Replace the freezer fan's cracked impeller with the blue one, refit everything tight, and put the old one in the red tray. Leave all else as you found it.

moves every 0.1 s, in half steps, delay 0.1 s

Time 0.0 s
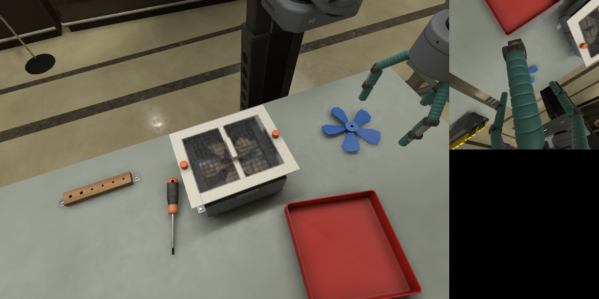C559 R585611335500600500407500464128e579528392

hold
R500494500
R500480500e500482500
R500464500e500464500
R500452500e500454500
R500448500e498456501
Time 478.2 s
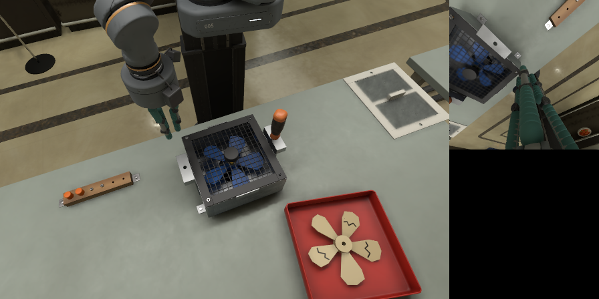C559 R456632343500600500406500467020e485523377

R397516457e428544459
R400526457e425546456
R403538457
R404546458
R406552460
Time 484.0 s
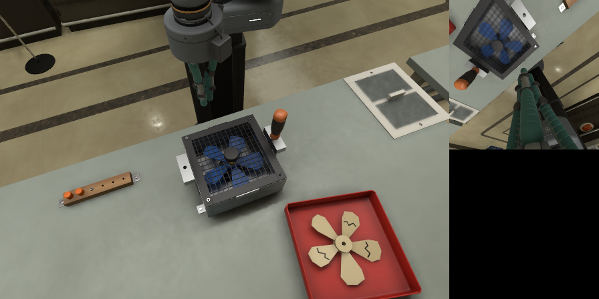C559 R491612356499600499406499467008e515506404

R603486540
R588516535503500497500
R559558523
R531594511
R513612504
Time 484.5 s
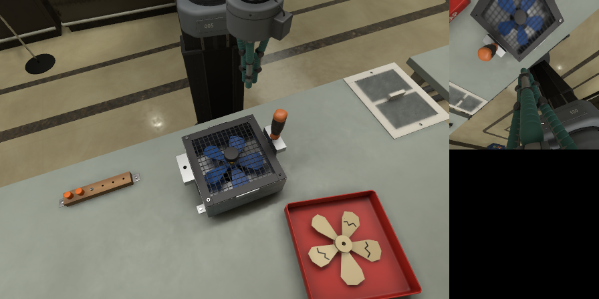C559 R513616364500600501406500467007e522507407

R503608500499500499504e486544437
R500584500e488542452
R500554500
R500526500
hold
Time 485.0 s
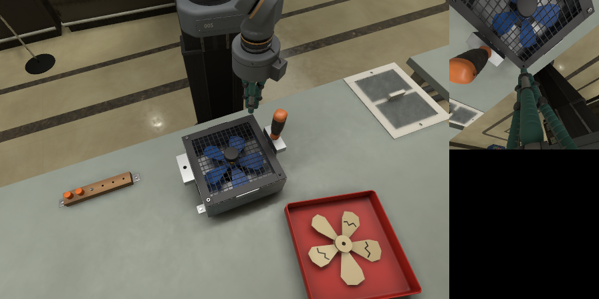C559 R514638365500600500406500467007e520515396

hold
hold
hold
R499506499
R499512499
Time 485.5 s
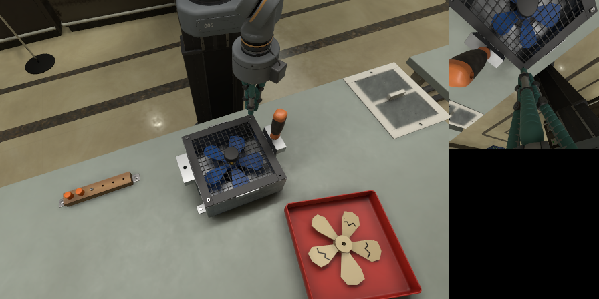C559 R514639365500600500406500467007e520515395

R499518499
R499520501
R500516500
R500510500
hold
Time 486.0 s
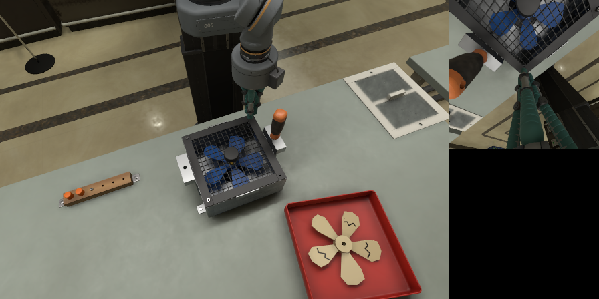C559 R513643365500600500406500467007e519518392

hold
hold
R500504500
R500506500499500501500
R500506500
R501506501
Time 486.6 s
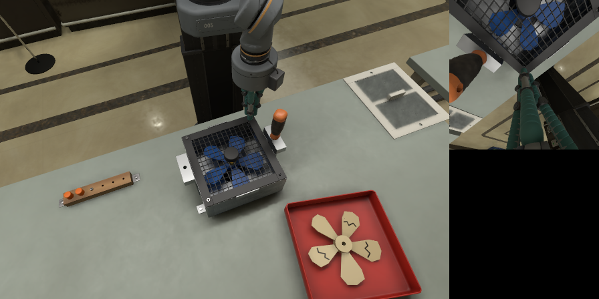C559 R513644365500600500406500467007e519518392

hold
R500502500
hold
hold
R500502500
R500504500
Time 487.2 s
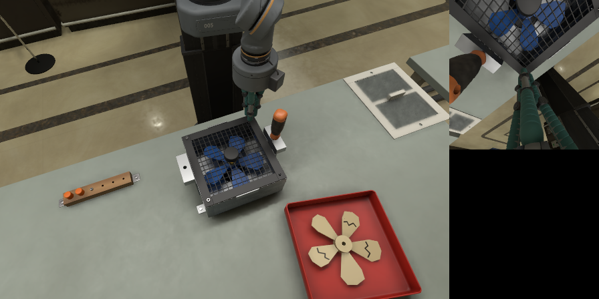C559 R513645365500600500406500467007e519519392

R500504500
R500504500
hold
hold
hold
R500500500500500500512
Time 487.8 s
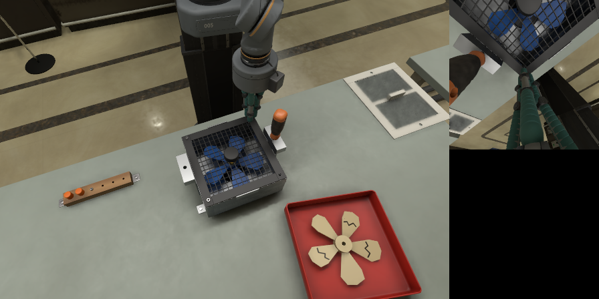C559 R513646365500600500406500467007e519519391

hold
hold
hold
hold
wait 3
R500486500
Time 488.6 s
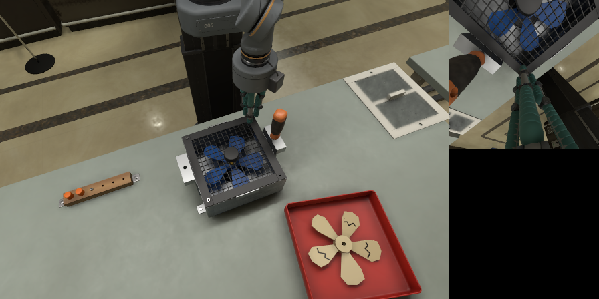C559 R513646365500600500406500467019e519519391

R500468500
R500438500
R500412500
R500394500
R497386500
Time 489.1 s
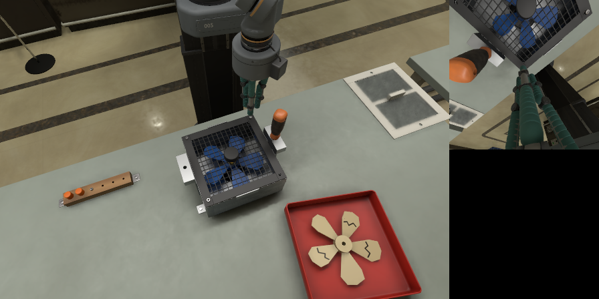C559 R514631365500600499406499467020e521509403

R486394495
R470414488
R443452476
R417490465
R400520457
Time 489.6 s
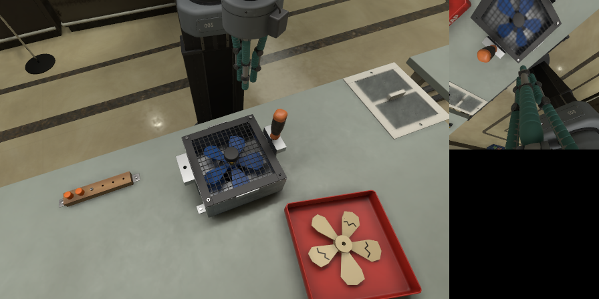C559 R505610361500600499406499466020e519504408

R393534456e442530431
R392538457
R394538460
R394538457
R393540456
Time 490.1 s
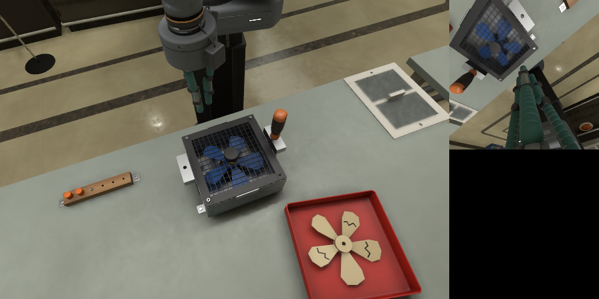C559 R477619350500600500406501467020e501513389

R393540456
R393540456
R394540457
R394540457
R394542457
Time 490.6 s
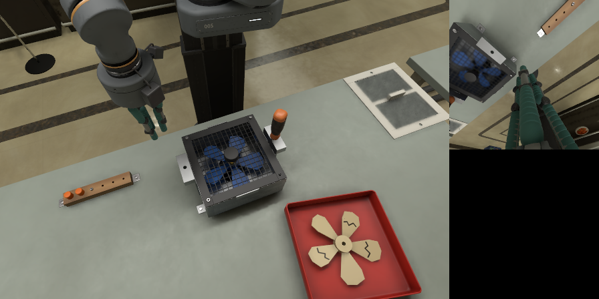C559 R448629339501600501406501467020e480524373

R394544457
R396546456e420564457
R396546456e421570461
R399548456e418568461
R397548457e416566464
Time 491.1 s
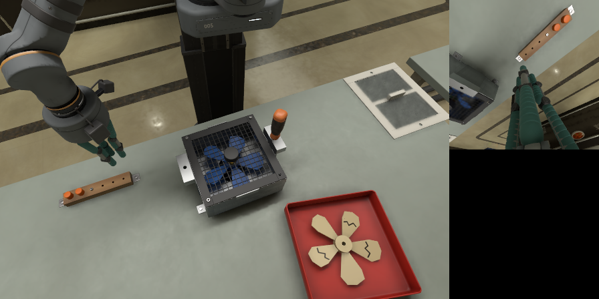C559 R420641328501600501406501467019e457542361

R406552460e423570468
R421554466
R449546476
R473532485
R491516492
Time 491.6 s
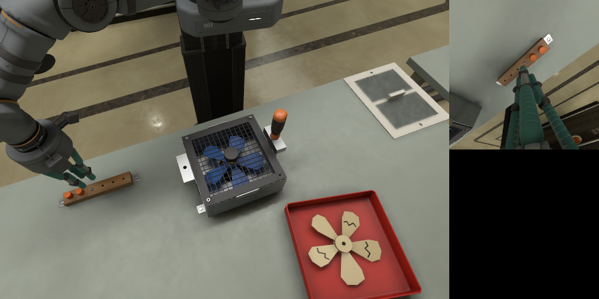C559 R400655320501600501406501467020e440557354

hold
hold
hold
hold
hold
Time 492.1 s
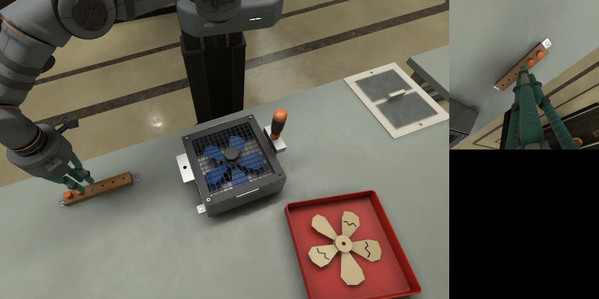C559 R399656320500600500406500467019e441557354

R501506499
R501514499
R501524499
R499530499
R499532499
R500530500
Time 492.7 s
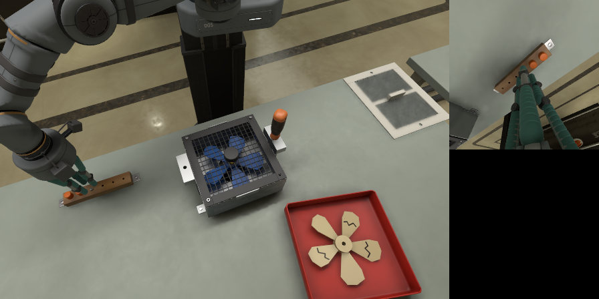C559 R399661319500600500406500467020e440561353

R500520500500500500500
R500512500
R500506500
hold
R500504500
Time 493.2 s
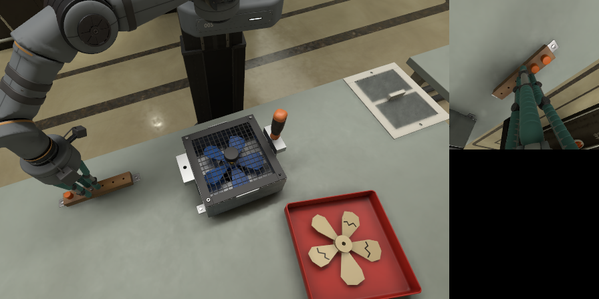C559 R400665319500600500406500467020e439563353

hold
R500504500500500500490
R500504500500500500490
R500504500500500500490
R500504500500500500490
hold
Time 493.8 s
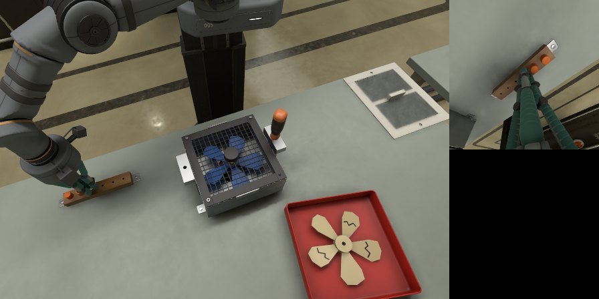C559 R399665320500600500406500467008e439564353

hold
R501502499500500500497
R501502499500500500497
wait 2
R500496500
R500490500
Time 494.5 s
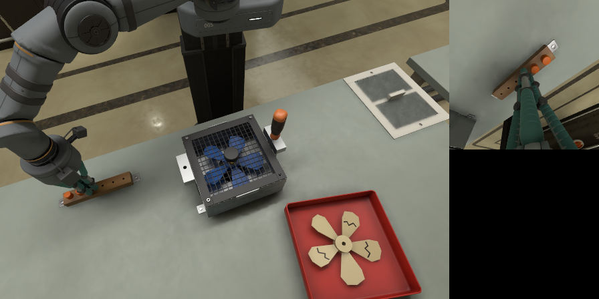C559 R399665319500600500406500467008e439563353

R500472500
R503452500
R516428501
R534416502
R564420500
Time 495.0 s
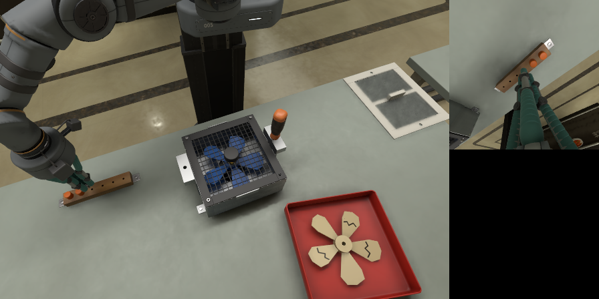C559 R403651319500600499406499467008e444552355

R592432499e578440511
R612446499
R619454500
R620456502
R620458502
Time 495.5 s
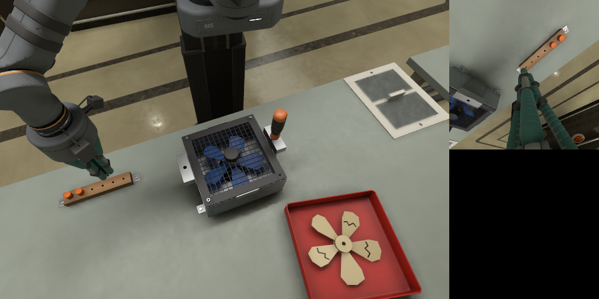C559 R428637319499600499406499467008e467536359

R620460502
R622460500
R622458500
R620458502e583472526
R620458502
